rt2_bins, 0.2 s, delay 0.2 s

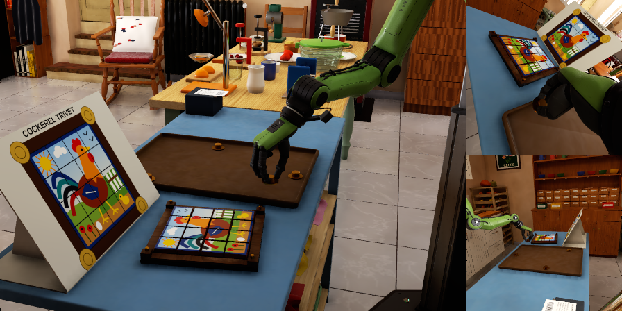R 535 -304 75, 1 -1 -100, 93 -37 1, 14, tips 15 30 124, 24 60 125, 6 60 125, -11 43 55. Base. Camera 1457 477 605, -66 -65 -37, -70 71 1

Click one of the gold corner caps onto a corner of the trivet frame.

0 128 128 128 128 128 128 255 128 128 128 128 128 128 128 128 128 128 128 128 143 128 133
